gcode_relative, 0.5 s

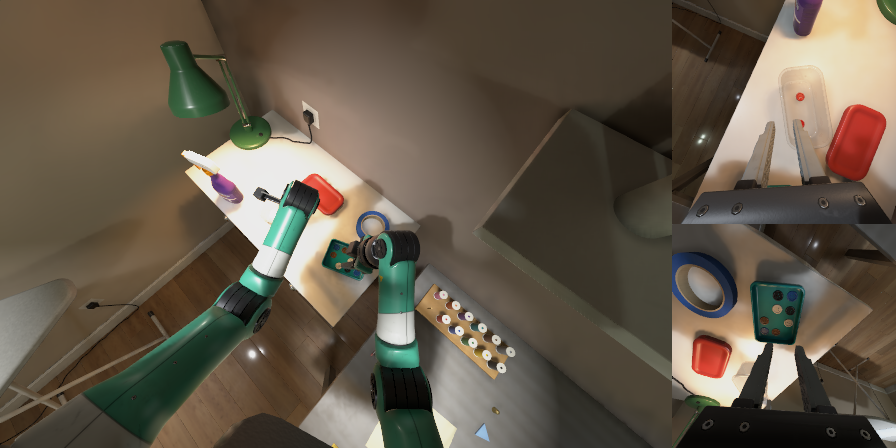R 390 46 121, -1 34 -94, -100 -4 -1, 31. L 421 260 115, 3 38 -92, 99 13 9, 26. Base. Camera 251 22 737, 33 14 -93, 40 -92 0

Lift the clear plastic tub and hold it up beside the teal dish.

M100 (base) 28.4 -34.1 3.5
